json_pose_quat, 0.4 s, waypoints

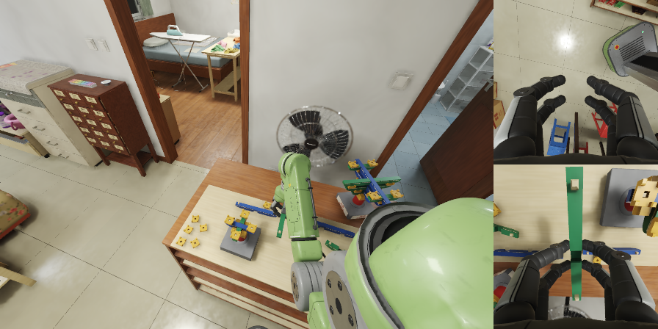R 424 -345 1014, -1 -1 -100, 67 75 -1, 12, tips 18 -14 146, 18 15 146, -18 14 146, -18 -14 146. L 328 498 1045, 0 0 -100, -55 -84 0, 31, tips 18 24 146, 18 -23 146, -18 -24 147, -18 24 146. Base. Head -25 45. Camera 106 -34 1688, 64 -30 -70, -42 -91 0
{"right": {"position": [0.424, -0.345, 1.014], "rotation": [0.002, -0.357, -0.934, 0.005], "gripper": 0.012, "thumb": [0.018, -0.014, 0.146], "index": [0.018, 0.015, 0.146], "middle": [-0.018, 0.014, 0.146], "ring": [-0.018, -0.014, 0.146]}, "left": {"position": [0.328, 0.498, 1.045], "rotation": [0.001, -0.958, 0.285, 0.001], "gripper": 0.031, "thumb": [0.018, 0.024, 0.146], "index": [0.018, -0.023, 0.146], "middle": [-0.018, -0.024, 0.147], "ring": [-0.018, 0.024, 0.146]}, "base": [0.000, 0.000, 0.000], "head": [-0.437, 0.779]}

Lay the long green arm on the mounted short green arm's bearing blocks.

{"right": {"position": [0.461, -0.223, 1.025], "rotation": [0.001, -0.376, -0.927, -0.002], "gripper": 0.000, "thumb": [0.018, 0.000, 0.140], "index": [0.018, -0.005, 0.138], "middle": [-0.018, -0.004, 0.138], "ring": [-0.018, 0.006, 0.137]}, "left": {"gripper": 0.032, "thumb": [0.018, 0.024, 0.147], "ring": [-0.018, 0.023, 0.146]}, "head": [-0.436, 0.779]}
